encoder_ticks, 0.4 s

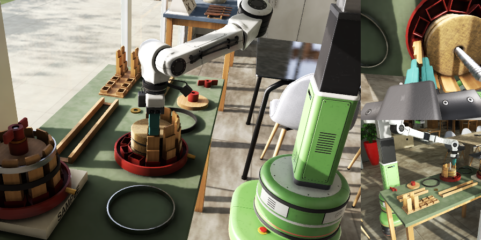R joints -106 68 89 57 -71 -79 31, 507 557 142, 0 0 -100, 28 -96 0, 8. Torso joints 582. Base. Camera 291 1507 692, 13 -88 -47, -98 -18 7
840,2821,3065,2695,1242,1151,2403,8,582,0,0,2048

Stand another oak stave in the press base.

844,2813,3065,2685,1248,1158,2407,20,582,0,0,2048
